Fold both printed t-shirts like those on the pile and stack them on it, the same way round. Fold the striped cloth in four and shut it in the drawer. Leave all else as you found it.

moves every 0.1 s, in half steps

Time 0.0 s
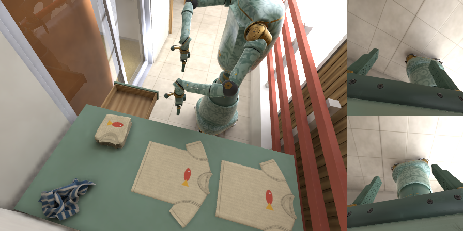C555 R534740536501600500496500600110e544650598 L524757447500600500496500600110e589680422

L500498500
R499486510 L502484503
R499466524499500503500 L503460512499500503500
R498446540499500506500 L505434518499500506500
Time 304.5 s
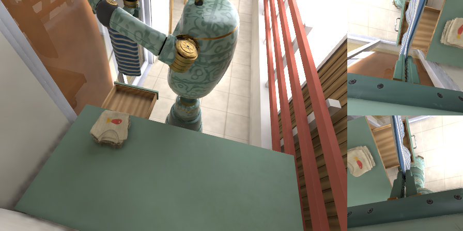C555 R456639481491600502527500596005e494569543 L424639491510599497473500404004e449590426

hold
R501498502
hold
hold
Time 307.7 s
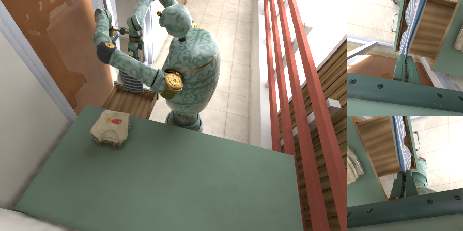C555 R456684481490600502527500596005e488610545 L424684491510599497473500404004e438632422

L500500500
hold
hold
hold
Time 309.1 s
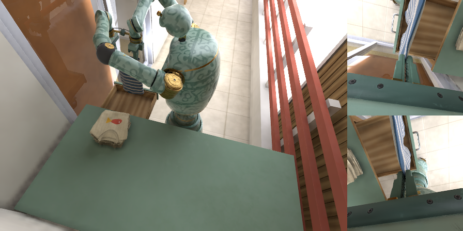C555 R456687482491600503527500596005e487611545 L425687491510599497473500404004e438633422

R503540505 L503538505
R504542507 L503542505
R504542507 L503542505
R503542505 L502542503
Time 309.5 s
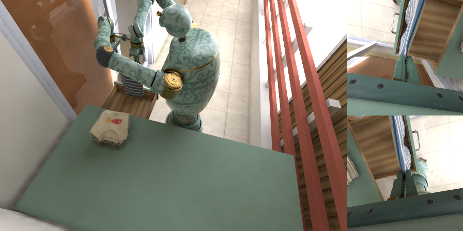C555 R457696483491600503527500596005e484614546 L425695492510599497473500404004e436638423

R502540499501498502500 L502542499
R498538489 L497538488
R496534479 L495534477
R493528471 L492528469
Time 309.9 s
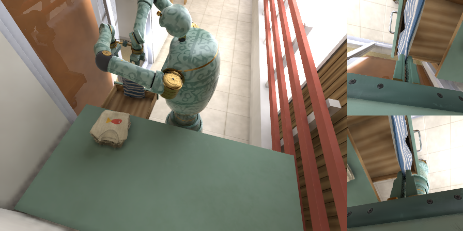C555 R456704481490599503526499597005e480618542 L424704490510599497473500404004e434643421

R494526466 L492526467
R493524464 L491524465
R491524465 L491524465500500500500
R491524465 L491524465
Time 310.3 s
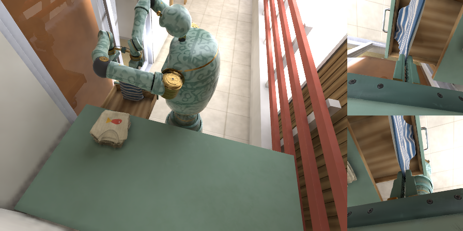C555 R454710474490599503526499597005e475622534 L423710482510599497474500404004e432646414

R491524465 L491524465
R492524467 L492524467
R493526468 L492526467
R493528468 L492528469
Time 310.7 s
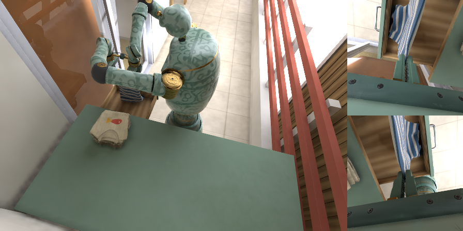C555 R452716467490599503526499597005e472626527 L421715475510599497474500404004e431648407

R493528468 L492528469
R493528468 L492528469
R493528468 L492528469
R493528468 L493528468
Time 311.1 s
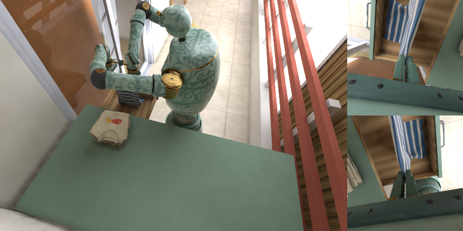C555 R451721461490599503526499597005e469631519 L419721469510599497474500404004e431652401

R493528468 L493530468
R493528468 L492528469
R492528469497502499500e488538482 L492528469
R493530471e486552490 L492530469
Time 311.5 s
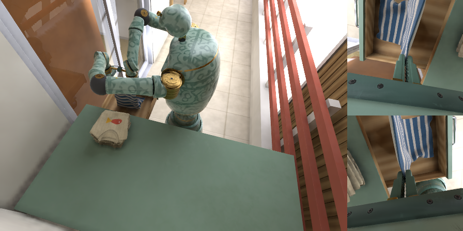C555 R449729453490599503526500596005e467638513 L417728461510599497473500404004e431655396

R493530471498500501500e484558491 L493530471498500501500
R493530468497500502500e488556489 L493530471
R493530468e490558485 L492532469498500501500
R493530471e494554487 L491530472498500501500
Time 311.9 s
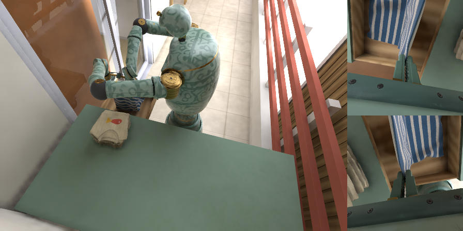C555 R447735447490600502526501597005e464650510 L415735455510599496474499404004e431658391

R495530470497500502500e496556486 L493530471497500502500
R495530470e498556487 L493530471
R493530471e502556484 L493528471
R493524476498500501500e503546486 L493524476498500501500
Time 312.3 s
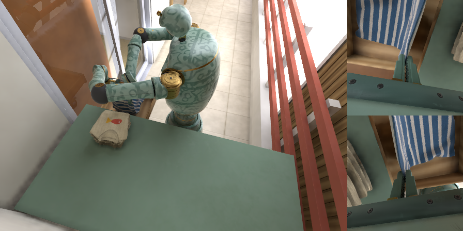C555 R445742440490599500526502597005e464663507 L413742449509599495474498404004e432661388

R496516483e503532493 L496516483
R500508493 L500508493
hold
hold
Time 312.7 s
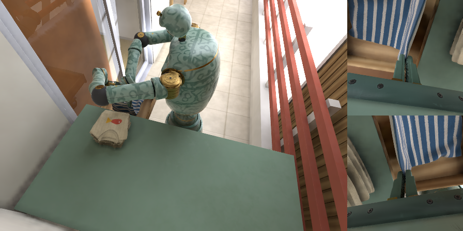C555 R445745438489599500526503597005e464667505 L413745446509599494474497403004e432663387

hold
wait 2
R504502509498502501500 L502504511497502499500
R506508520496502501500 L506508520
R510512529494500502500 L510512529496500501500
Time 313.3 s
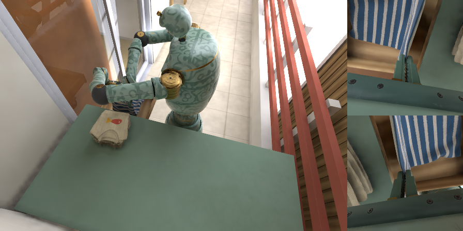C555 R445746440489599498526505596005e464667508 L413746448509599493473496404004e432663390

R512516536494500502500 L512514536495500503500
R513518537494500502500 L513518537495500503500
R513518537494500499500 L513518537494500502500
R512518536496500501500 L511518538494500502500
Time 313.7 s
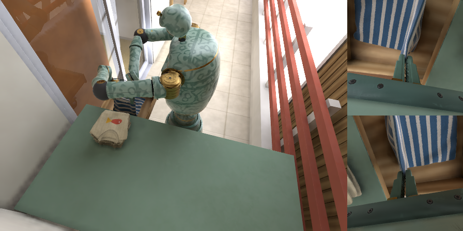C555 R448749448488599494526509596005e463669518 L416749456508599489474491404004e430666399

R512518536494502502500 L511518538
R512520536494502502500 L512520536497500502500
R512520536496500501500 L510520537495500503500
R510520537496500501500 L510520537494502502500
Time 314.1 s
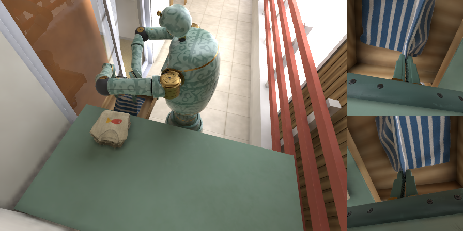C555 R450754456487599490526513596005e463671527 L418754464507599485474487404004e430669409

R510522537494500502500 L510522534494502502500
R510524534494500502500 L509524532495500503500
R509526532496500501500 L511526531497500502500
R510528529496500501500 L511528531496500501500
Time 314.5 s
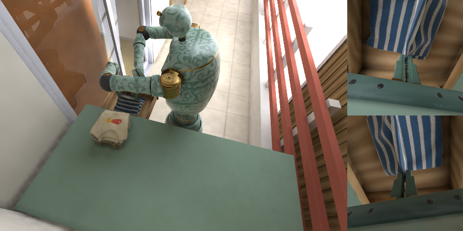C555 R452759463486598486526517595005e464675536 L420759472506598481474483405004e431673419

R510528529 L510528529496500501500
R508528531497500502500 L510528529497500502500
R507530529497500502500 L507528529497500502500
R509532528496502501500 L509532528
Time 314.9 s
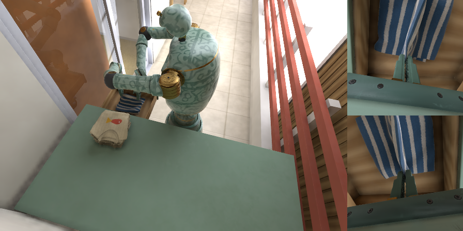C555 R453765469485598484525519595005e467680543 L422765477505598478474480405004e434678428

R508532526 L509534528
R508534526 L508534526
R507534524 L508532523
R505528518 L507526517
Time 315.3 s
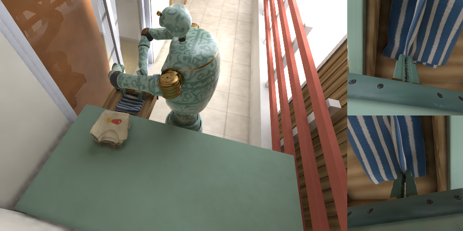C555 R455773475485597483526521594005e470685548 L423773484505597478475480405004e439684435

R504520514 L504520514
L502510506
hold
hold
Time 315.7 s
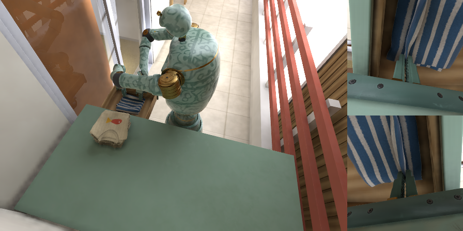C555 R456776477485597483526521594005e471687549 L424776486505597478474480405004e440687438

hold
R500500500
L500500500
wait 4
R502498499500500500531 L499500498498500501532
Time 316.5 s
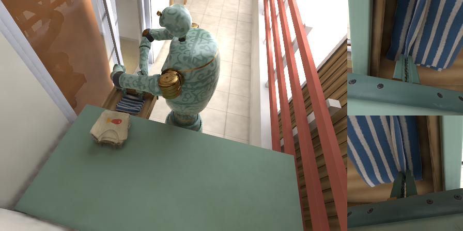C555 R455776477485597483526521594005e471687549 L424776486505597478474480405004e440687438

R501498497 L501498497
R501496497 L502496499
R500492500 L500492500
R501486502 L501486502
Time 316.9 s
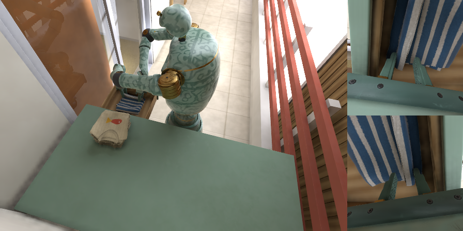C555 R456776477485597483526521594036e471686549 L424776486504597477475479406036e440686438

R502478503 L502478503
R502470506 L503470505
R502462506 L502460506
R502456503e493462507 L503456505
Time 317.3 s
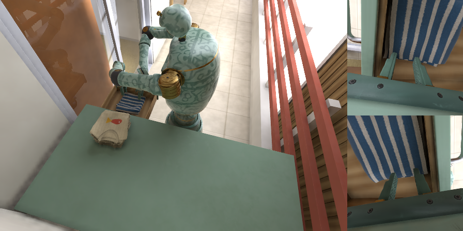C555 R456769478485597483526521594036e470682551 L424769487504597477475479406036e439682437

R501456502 L502456503
R503466501 L500466500
R501478502 L500478500
R500490500 L500490500
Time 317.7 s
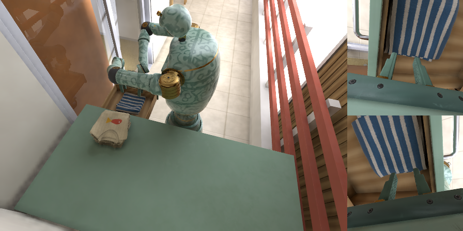C555 R456762478485597483526521594036e469676552 L424762487504597477475479406036e437677436

L500496500
hold
hold
R508488512492498503464 L499480498502500499500
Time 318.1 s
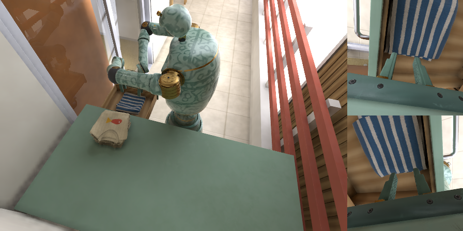C555 R456761479485597482526521594035e469675552 L424761487505597477475479406036e437677436

R514476522484498501500 L495460496503500498500
R519470533475498502500 L494442494504500499500
R522472541471498503500 L493436493506500498500
R525482546469498504500 L493440493
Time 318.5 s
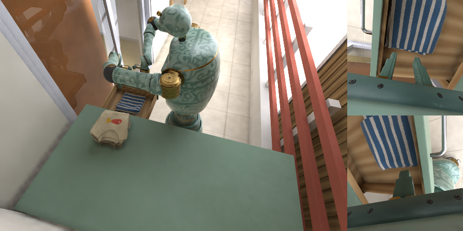C555 R460756486483592464524539589000e479676569 L422749486505598481474483405036e434669431

R526496547469498504500 L493452490503500498500
R526504550469498504500 L494456487503500498500
R526506550470496505500 L494458487504500499500
R528508549470496505500 L493458486504500499500
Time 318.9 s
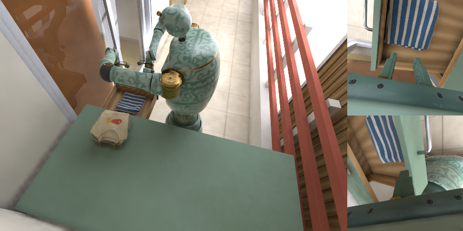C555 R465756496481582446521557579000e498679586 L421741483506598484474486404036e432663425

R525514546471496503500 L494458487503500498500
R515522531475498502500e528490517 L492456488503500498500
R505530516481498503500e500496500 L492460488503500498500
R502536511486500504500e520534501 L492460488504500499500
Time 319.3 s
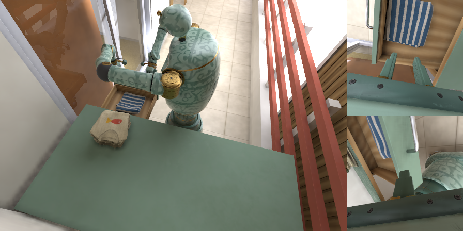C555 R468762503480569430518573566000e505677591 L419731481507599487474489404036e431657420

R499546506486500504500e555580504 L493452486506500498500
R501560497485496503500e565606493 L495438484506500498500
R497556485488498503500 L493440486
R495540474 L494458487502500499500
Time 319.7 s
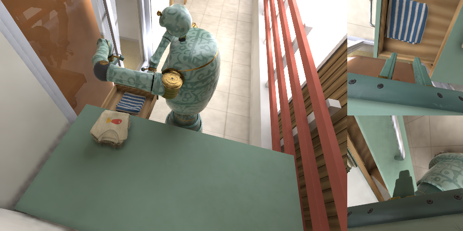C555 R468774502480562424517579559000e515695590 L417719478508599491474493404036e431651414

R495520477 L498476494
R498506489 L501490497
hold
hold
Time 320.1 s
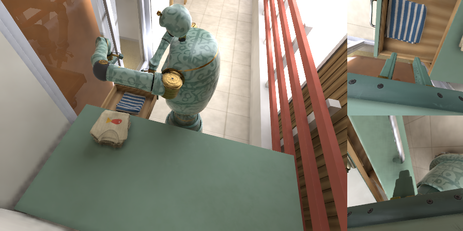C555 R468775500479562424516579560000e513698587 L417717477508599491474493404036e431649413

R501500497
R499500491
R497498485
R497498481
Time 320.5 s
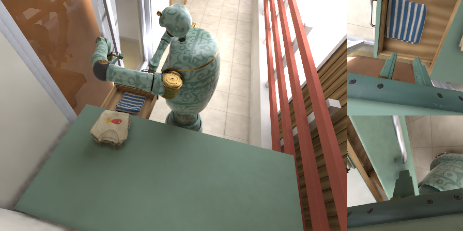C555 R467775497479562424516579560000e512697587 L417717477508599491474493404036e431649413

R495498477
R493500476
R493498471
R491498465
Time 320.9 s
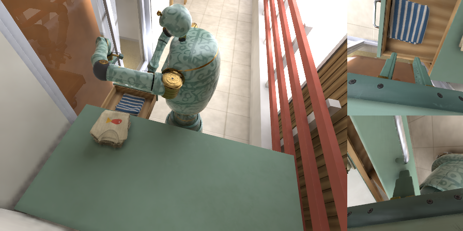C555 R466775493479562424516578560000e505696584 L417717477508599491474493404036e431649413

R490498459
R488498453497498499500
R487498448
R487498444e412466436
